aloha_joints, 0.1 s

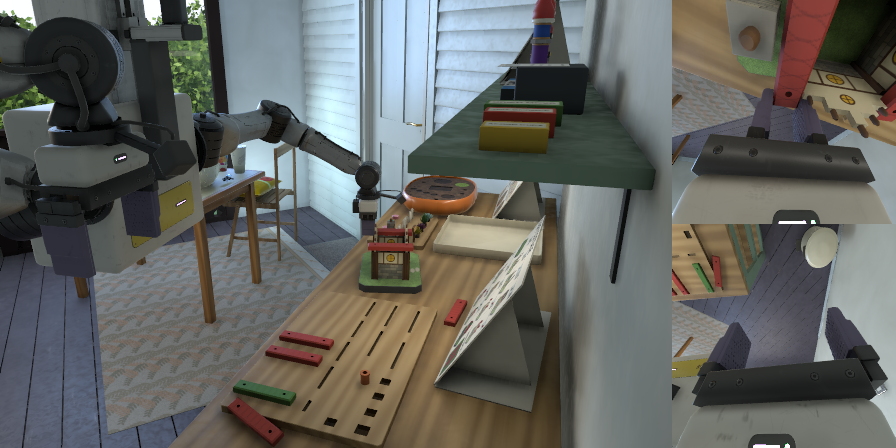R joints 16 119 3 125 125 -89 31, 312 -413 501, 0 0 -100, 0 -100 0, 94. L joints 73 91 -102 88 92 -61 6, 342 660 129, 0 0 -100, 17 -98 0, 27. Torso joints 555. Base. Camera 664 -821 690, -26 91 -34, 96 27 -2
[1.275, 1.590, -1.786, 1.529, 1.604, -1.060, 0.103, 0.29, 0.274, 2.083, 0.053, 2.177, 2.173, -1.561, 0.545, 1.00, 0.555, 0.000, 0.000, 0.000]

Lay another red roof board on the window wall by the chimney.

[1.275, 1.591, -1.786, 1.530, 1.604, -1.061, 0.103, 0.40, 0.274, 2.083, 0.053, 2.177, 2.173, -1.561, 0.545, 1.00, 0.555, 0.000, 0.000, 0.000]
